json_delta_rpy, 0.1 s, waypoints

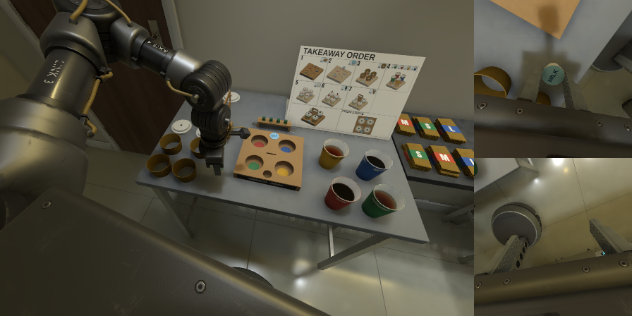R 338 -505 1061, 0 0 -100, 0 -100 0, 110. L 421 223 869, 0 0 -100, -92 -39 0, 34. Base. Head 23 53. Camera 118 30 1378, 56 23 -80, 39 -92 0

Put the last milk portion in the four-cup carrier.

{"right": {"position": {"x": 0.4, "y": -1.0, "z": -0.7}, "rotation": {"roll": 0.1, "pitch": 0.0, "yaw": 0.0}}, "left": {"position": {"x": 34.6, "y": -89.2, "z": 21.1}, "rotation": {"roll": 0.0, "pitch": 0.0, "yaw": -0.5}, "grip": 0.28}, "head": {"pan": -0.6, "tilt": 0.0}}
